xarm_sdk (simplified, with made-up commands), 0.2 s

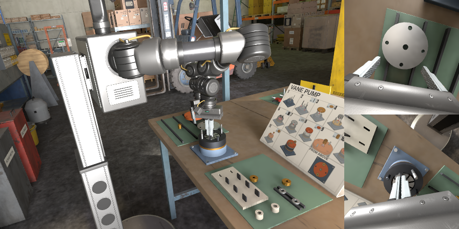R 374 -233 112, 0 0 -100, -63 78 0, 3. L 525 44 40, -2 -24 -97, -100 10 0, 110. Base. Camera -148 -1005 575, 39 85 -37, 89 -45 -11
right.set_servo_cartesian([373.8, -233.0, 111.8, 179.9, 0.0, -141.0])
right.set_gripper_position(21)
left.set_servo_cartesian([525.3, 44.1, 40.5, -179.9, -14.1, -95.5])
left.set_gripper_position(850)
base.move(0.0, 0.0, 0.0)

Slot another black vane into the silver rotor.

right.set_servo_cartesian([373.9, -233.0, 109.3, 179.9, 0.0, -141.0])
right.set_gripper_position(0)
left.set_servo_cartesian([525.4, 44.1, 40.4, -180.0, -14.1, -95.5])
base.move(0.1, 0.0, 0.0)
